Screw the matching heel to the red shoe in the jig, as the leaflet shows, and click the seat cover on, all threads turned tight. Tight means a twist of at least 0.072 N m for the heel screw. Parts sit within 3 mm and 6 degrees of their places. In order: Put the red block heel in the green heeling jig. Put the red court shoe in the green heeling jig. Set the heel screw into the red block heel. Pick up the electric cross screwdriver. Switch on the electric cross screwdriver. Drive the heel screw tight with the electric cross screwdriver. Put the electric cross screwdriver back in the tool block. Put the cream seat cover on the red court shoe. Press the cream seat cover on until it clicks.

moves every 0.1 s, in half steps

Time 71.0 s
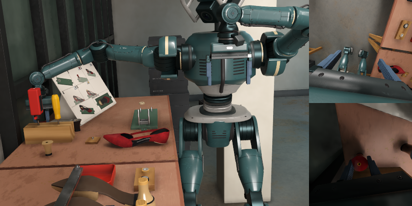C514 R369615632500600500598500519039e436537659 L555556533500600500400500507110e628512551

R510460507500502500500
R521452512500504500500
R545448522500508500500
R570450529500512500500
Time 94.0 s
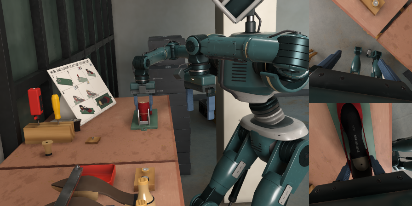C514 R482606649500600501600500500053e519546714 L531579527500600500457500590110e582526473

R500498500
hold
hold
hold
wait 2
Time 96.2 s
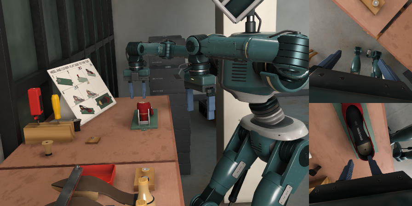C514 R476591644500600501599500487043e512545709 L531579528500600500457500590110e582526473

R428512430500546500500
R419518422497552501500e427498423
R414524418497556501500e431498414
R412530417499558502500e437504406
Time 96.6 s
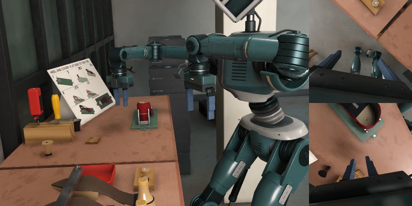C514 R457595626501600501584499447030e496545693 L531579528500600500457500590110e582526473

R412534417499558502500e443508402
R412536417499556502500e451508399
R416538423499554502500
R426538431499548502500
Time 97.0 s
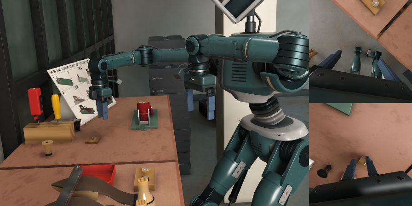C514 R439603609501600501556500417030e485547671 L531579527500600500457500590110e582526473

R440536444499538502500
R455532458499528502500
R470528473501520503500
R483526488
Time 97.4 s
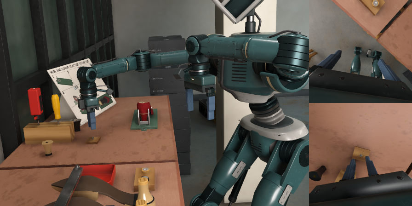C514 R430609601501600501540500408030e482550655 L531579527500600500457500590110e582526473

R493522497499502502500
R497512501
hold
hold
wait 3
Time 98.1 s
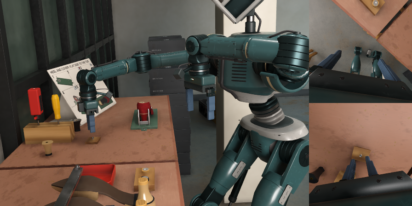C514 R430612600500600500539500408030e482552654 L531579528500600500457500590110e582526473

hold
R502512501
R503522499
R503528499
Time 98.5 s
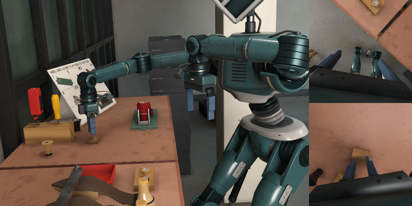C514 R430615600500600500539500408030e482553654 L531579528500600500457500590110e582526473

R500526500499502502488
R500526500
R500524500500500500500
R500514500
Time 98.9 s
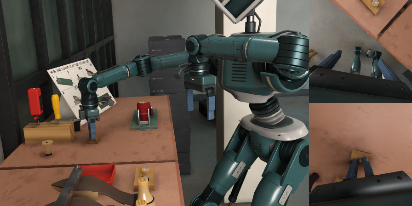C514 R430620600500600500538500408018e482556654 L531579528500600500457500590110e582526473

hold
hold
R500500500500500500482
hold
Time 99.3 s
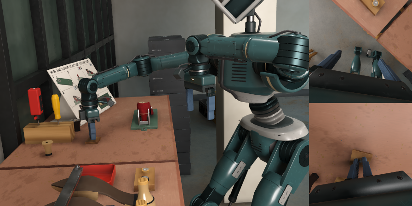C514 R430620601500600500538500408009e482556654 L531579527500600500457500590110e582526473

hold
hold
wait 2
R500488500
R500474500
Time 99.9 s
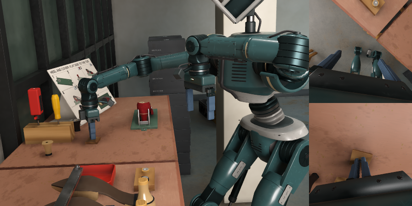C514 R430619600500600500538500408008e482555654 L531579528500600500457500590110e582526473

R504460502500496500500
R506454505500490500500e500472515
R515458516500476500500
R524466524500462500500
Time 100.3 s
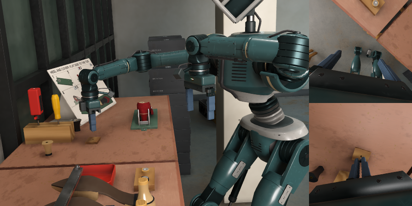C514 R432610602499600500547500412008e482551658 L531579527500600500457500590110e582526473

R536466532501444498500
R544460538501430498500
R552458545500424500500
R553460548500420500500
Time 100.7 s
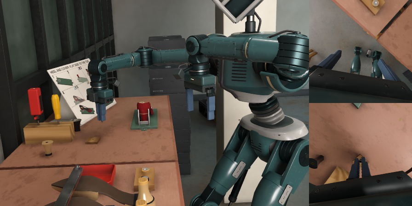C514 R439604609499600500578500438008e485548671 L531579527500600500457500590110e582526473

R553462548501418498500e522482563
R554466546503418499500e527482558
R554470546503418499500e529484557
R554472546501418498500
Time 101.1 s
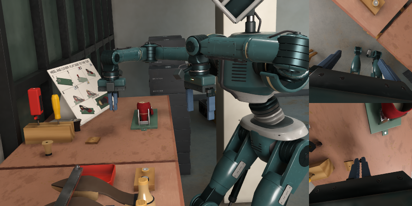C514 R451596619499600500600501494008e491544685 L531579527500600500457500590110e582526473

R553476548501418498500
R553480548500418500500
R554484546502416501500
R554486546502418501500
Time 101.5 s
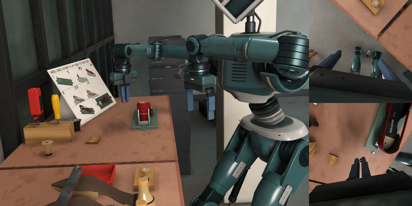C514 R465590630499600500580501560008e499544697 L531579528500600500457500590110e582526473

R554490546501418498500
R551494547501418498500
R548498544503424499500
R544500539503432499500
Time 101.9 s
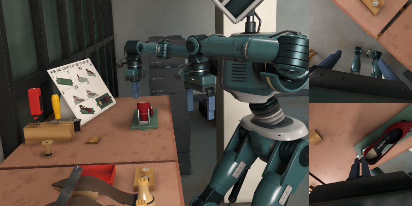C514 R476589640499600500532500595008e509545707 L531579528500600500457500590110e582526473

R534502531500444500500
R525504522500460500500
R515510511501478498500
R506516505501490498500
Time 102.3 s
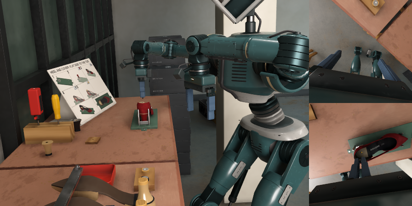C514 R482589645499600500503500600008e516545711 L531579528500600500457500590110e582526473

hold
R500504500
hold
hold
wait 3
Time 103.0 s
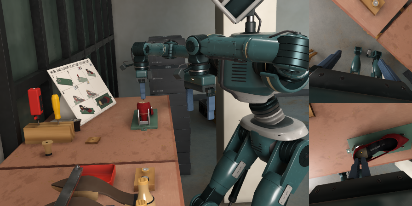C514 R482591645500600500500500600008e516545712 L531579528500600500457500590110e582526473

R500508500
R499516502
R500528504
R499536502
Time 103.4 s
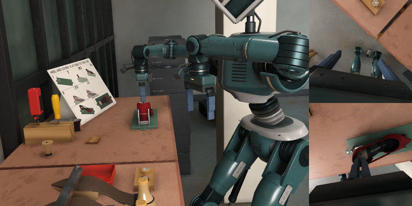C514 R482596646500600500500500600008e517546712 L531579528500600500457500590110e582526473

R499538502
R500534500
R500528500499500502500
R500520500
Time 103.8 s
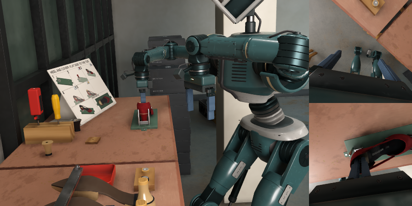C514 R482603646500600500500500600008e517547712 L531579528500600500457500590110e582526473

R500510500
hold
R500500500
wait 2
R500502500
R500506500
